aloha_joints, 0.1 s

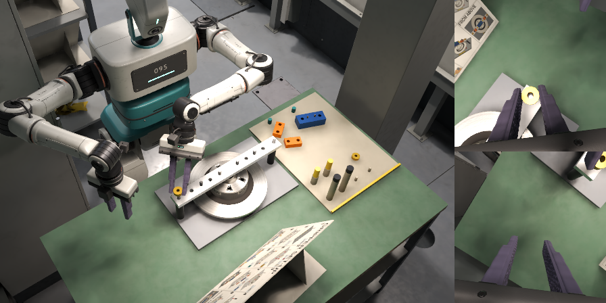R joints 129 51 -118 87 -67 94 -89, 484 -331 213, 0 0 -100, 87 50 0, 44. L joints 100 4 -86 89 -100 72 43, 490 -145 175, 35 -36 -87, -71 -71 0, 28. Torso joints 373. Base. Camera 1218 -507 1414, -49 37 -79, 56 83 3
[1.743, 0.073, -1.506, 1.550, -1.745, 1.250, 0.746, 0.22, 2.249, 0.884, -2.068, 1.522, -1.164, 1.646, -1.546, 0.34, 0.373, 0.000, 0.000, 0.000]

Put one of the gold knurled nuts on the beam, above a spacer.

[1.741, 0.073, -1.508, 1.551, -1.747, 1.249, 0.747, 0.00, 2.250, 0.885, -2.068, 1.523, -1.165, 1.646, -1.545, 0.34, 0.373, 0.000, 0.000, 0.000]
